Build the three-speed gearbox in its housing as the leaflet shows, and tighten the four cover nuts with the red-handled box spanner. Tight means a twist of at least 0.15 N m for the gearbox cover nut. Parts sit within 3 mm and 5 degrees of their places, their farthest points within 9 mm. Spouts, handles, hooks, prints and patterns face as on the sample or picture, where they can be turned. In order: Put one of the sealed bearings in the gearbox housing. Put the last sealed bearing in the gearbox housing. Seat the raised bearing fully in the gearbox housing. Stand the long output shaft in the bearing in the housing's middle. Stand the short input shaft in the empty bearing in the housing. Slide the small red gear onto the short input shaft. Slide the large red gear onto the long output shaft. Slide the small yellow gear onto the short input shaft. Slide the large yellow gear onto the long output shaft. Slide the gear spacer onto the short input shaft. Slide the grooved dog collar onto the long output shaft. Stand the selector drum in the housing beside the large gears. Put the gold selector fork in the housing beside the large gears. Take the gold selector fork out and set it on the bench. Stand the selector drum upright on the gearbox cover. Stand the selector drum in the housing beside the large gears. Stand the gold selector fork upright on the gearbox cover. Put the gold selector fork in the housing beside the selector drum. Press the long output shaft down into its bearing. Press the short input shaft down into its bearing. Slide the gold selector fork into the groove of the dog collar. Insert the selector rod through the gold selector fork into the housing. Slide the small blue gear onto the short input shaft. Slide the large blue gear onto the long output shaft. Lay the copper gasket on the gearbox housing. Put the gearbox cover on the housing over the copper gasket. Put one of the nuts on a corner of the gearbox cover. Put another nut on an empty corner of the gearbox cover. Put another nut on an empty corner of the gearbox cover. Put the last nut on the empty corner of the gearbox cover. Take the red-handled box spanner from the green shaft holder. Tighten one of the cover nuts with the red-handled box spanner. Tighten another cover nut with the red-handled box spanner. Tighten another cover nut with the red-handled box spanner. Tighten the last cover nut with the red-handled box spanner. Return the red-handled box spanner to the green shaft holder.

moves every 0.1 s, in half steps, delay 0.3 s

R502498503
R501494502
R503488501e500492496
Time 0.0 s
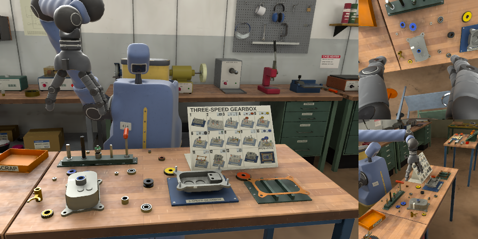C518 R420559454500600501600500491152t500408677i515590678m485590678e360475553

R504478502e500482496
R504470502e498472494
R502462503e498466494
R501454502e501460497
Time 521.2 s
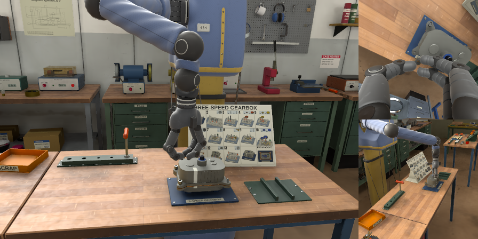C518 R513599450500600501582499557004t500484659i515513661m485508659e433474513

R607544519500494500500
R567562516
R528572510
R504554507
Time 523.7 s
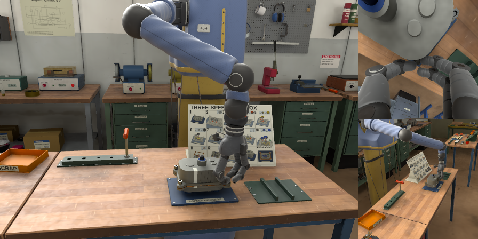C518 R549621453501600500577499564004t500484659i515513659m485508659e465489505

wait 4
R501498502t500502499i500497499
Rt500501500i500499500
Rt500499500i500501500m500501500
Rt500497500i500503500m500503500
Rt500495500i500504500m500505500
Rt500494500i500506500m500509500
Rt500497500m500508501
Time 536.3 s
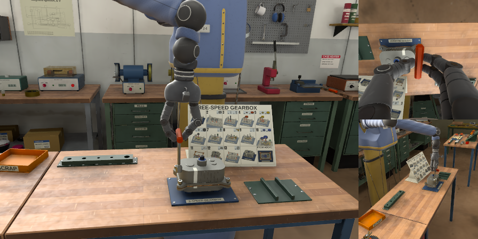C518 R505578448495600500400495493012t500483676i515517678m485517678e431453515

hold
hold
hold
hold
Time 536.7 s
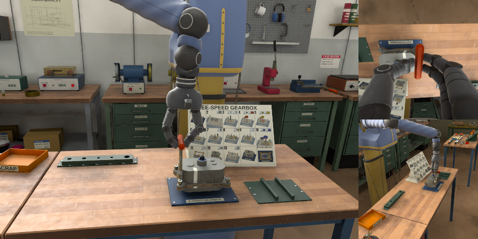C518 R506583448496600500400496493012t500483676i515517678m485517678e433456514

hold
hold
hold
hold
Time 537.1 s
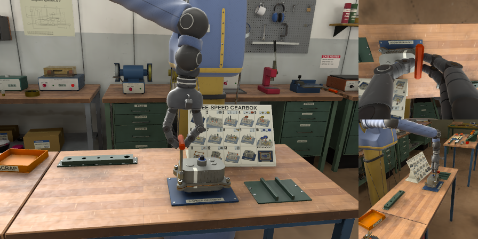C518 R506583448496600499400496493012t500483676i515517678m485517678e433456514

R502500503
R502506503
R502508503
R501508502
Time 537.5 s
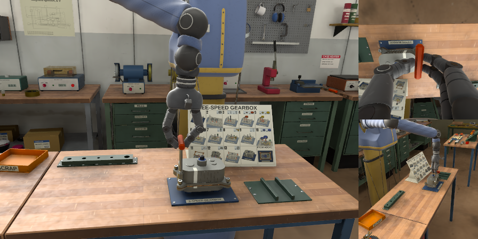C518 R506583448496600499400496493012t500483676i515517678m485517678e432456514

R501508502
R502508503
R502508503
R502508503
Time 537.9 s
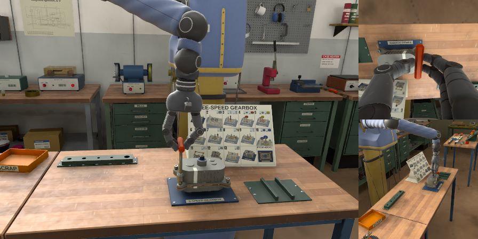C518 R506586448496600499400496493012t500483676i515517678m485517678e433457514

R504508502
R504506502
R501506502
R501508502
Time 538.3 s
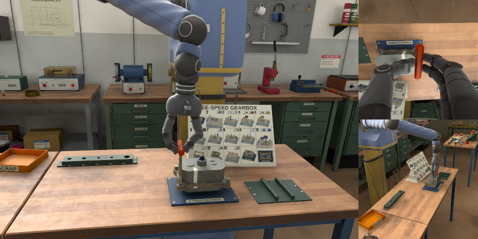C518 R506588448496600500400496493012t500483676i515517678m485517678e433459513

R502508503
R502496503
hold
hold
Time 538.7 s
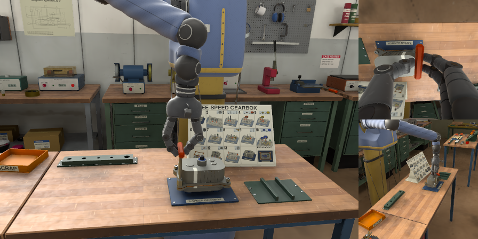C518 R506590448496600499400496493012t500483676i515517677m485517678e433460513

hold
hold
hold
R502488503499524498500
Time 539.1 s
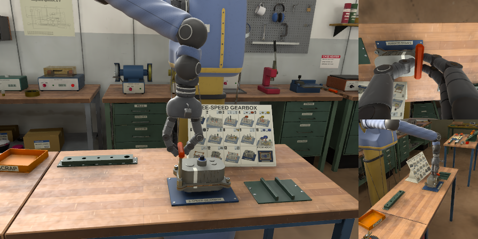C518 R506590448496600499400496493012t500483676i515517677m485517678e433460513

R502482503499552498500
R501484502500578500500
R501492502500594500500
R501496502500600500500
R502496503500602500500e497530499
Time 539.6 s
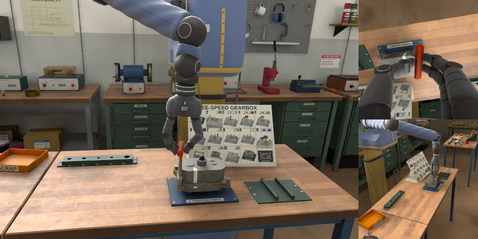C518 R506588448496600500401496512012t500483676i515517677m485517678e432461514

R502496503500602500500
R504496502500602500500
R501498502500600500500
R501498502500600500500
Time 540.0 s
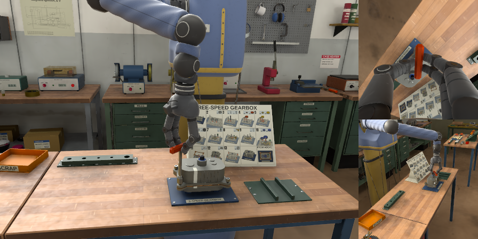C518 R506588448497600503434496575012t500483676i515517677m485517678e431467514

R499498503500600500500e491526504
R500496504500598500500
R502496503500598500500
R502498503500598500500m500479491
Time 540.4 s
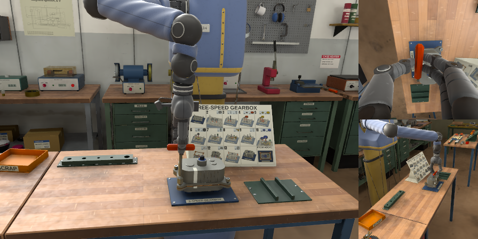C518 R506588448500600505504495600012t500483676i515517677m485517678e428474515

R500498504500598500500
R499496503500598500500
R502496503500596500500e492524505
R504496502500596500500
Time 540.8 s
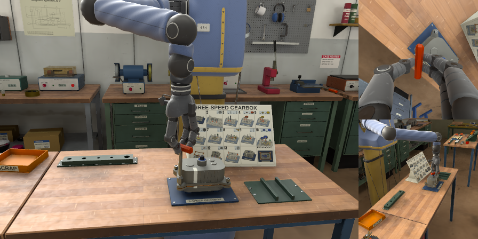C518 R506588448504600503570495571012t500483676i515517677m485517678e425479517

R502496503503596501500
R502496503502594499500e496522505
R502498503500594500500
R502498503500596500500
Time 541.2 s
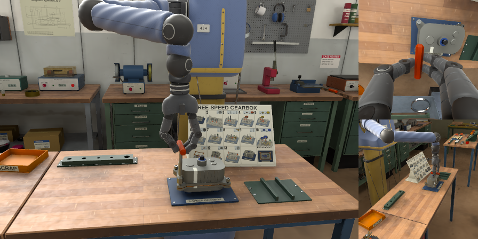C518 R506588448505600500600495507012t500483676i515517677m485517678e422484518

R502498503500594500500e501518502
R502496503500594500500
R502496503501594502500e508508497
R502496503500594500500e508496495
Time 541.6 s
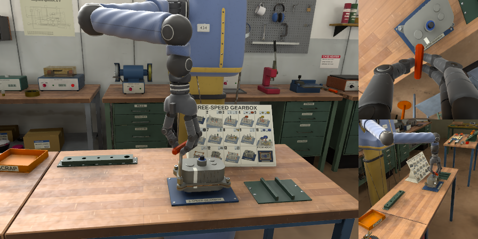C518 R506588448505600498580495441012t500483676i515517677m485517678e421489519

R504496502500594500500e508490495
R502496503500594500500e512490492
R502496503500572500500
R502496503500534500500
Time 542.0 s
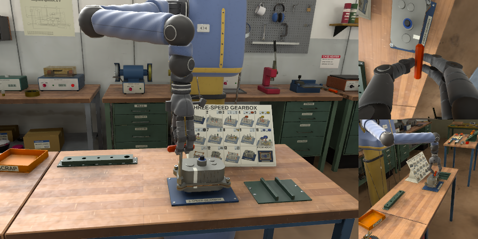C518 R506588448502600496523495403012t500483676i515517677m485517678e421489519

hold
R503496501500500500500
hold
R504490502500496500500e504482495
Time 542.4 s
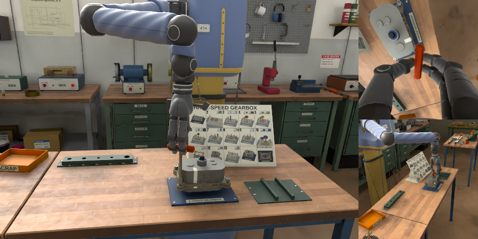C518 R506588448500600496473496404012t500483676i515517677m485517678e422488518

R505482504500488500500e503460493
R502478503500476500500e503448493
R502486503500462500500e501460497
R502492503500442500500
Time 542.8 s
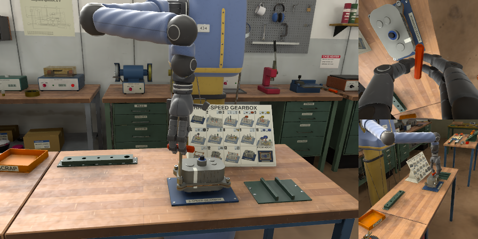C518 R506588448500600496474496404012t500483676i515517677m485517678e423487518

R500498504500422500500
R499496503500410500500
R501496502500406500500e500484500
R501496502500406500500
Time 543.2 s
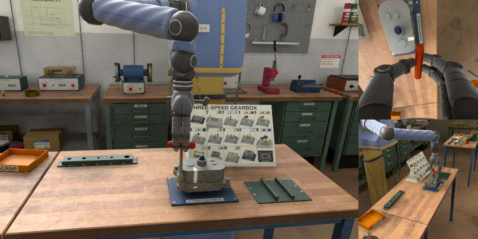C518 R506585448501600496502496400012t500483676i515517677m485517678e422478518

R501496502500404500500e506478494
R502496503500404500500
R504494502500404500500
R502496503500406500500e513482494
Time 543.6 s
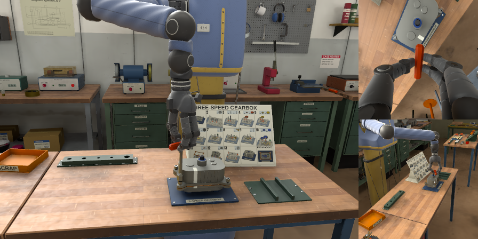C518 R506585448504600497565495424012t500483676i515517677m485517678e421474518

R501496502500406500500
R501496502500404500500e522474490
R503494501500402500500
R503496501498400501500
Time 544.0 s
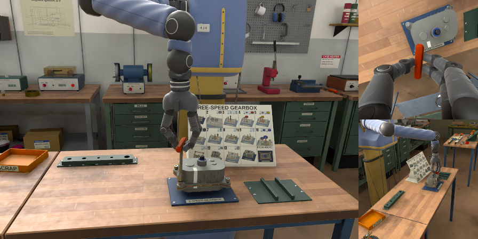C518 R506585448505600500599495485012t500483676i515517677m485517678e423469517

R504496502498402501500e527478490
R502494503500402500500
R501496502500402500500e530470490
R502496503500402500500
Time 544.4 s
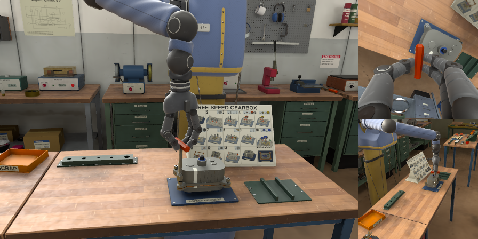C518 R506586448504600503583495555012t500483676i515517677m485517678e427463516

R504494502498400501500
R502496503500400500500e529468493
R504496502500398500500
R504496502500398500500
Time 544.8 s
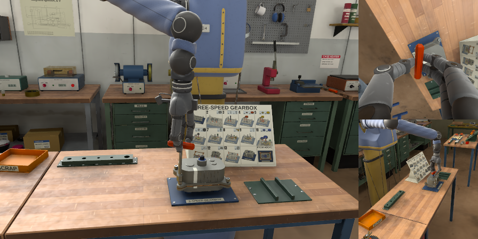C518 R506585448501600505524495597012t500483676i515517677m485517678e432456514

R502496503498396501500
R502496503497396499500e525466498
R502494503499398498500
R502494503500396500500
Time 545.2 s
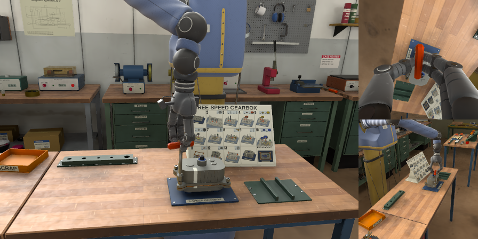C518 R506585448498600504450495587012t500483676i515517677m485517678e438448513

R504496502500394500500e528466499
R504496502500402500500
R502498503498424501500e497504499
R502500503498452501500e476536499
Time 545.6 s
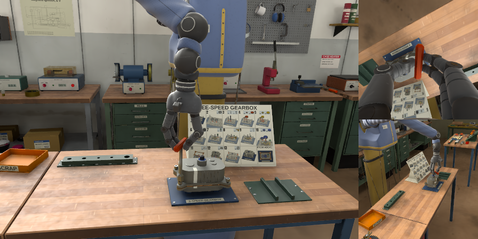C518 R506585448496600501404496526012t500483676i515517677m485517678e442440513

R499506503500478500500
R498510501e490534495
hold
hold
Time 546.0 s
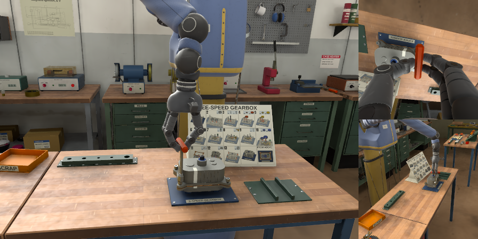C518 R506586448496600498405496470012t500483676i515517677m485517678e442438514

R505496504
hold
hold
hold
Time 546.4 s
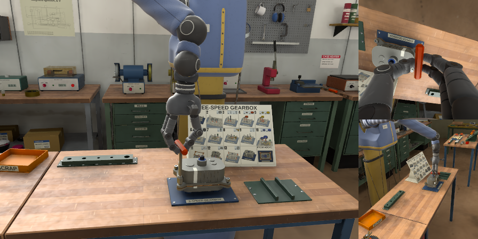C518 R506587448496600498406496467012t500483676i515517677m485517678e441442513

R501498502
hold
Rt500524489i500480492
hold
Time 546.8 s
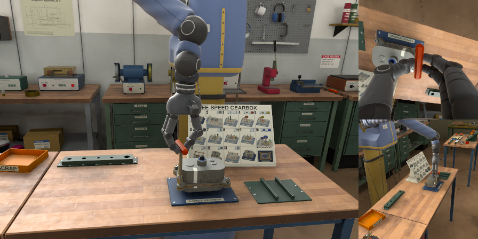C518 R506587448496600498406496468012t500483676i515517677m485517678e441442513

hold
R502498503499524498500e482542498
R502498503499552498500
R499500503500576500500
R503498501500592500500
R503496501500598500500
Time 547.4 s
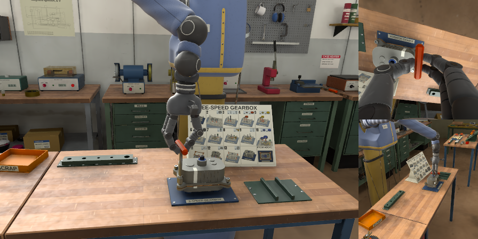C518 R506588448496600498404496474012t500483676i515517677m485517678e439444513

R501496502500592500500
R500496504500588500500e496526498
R500498504500592500500
R501496502500600500500
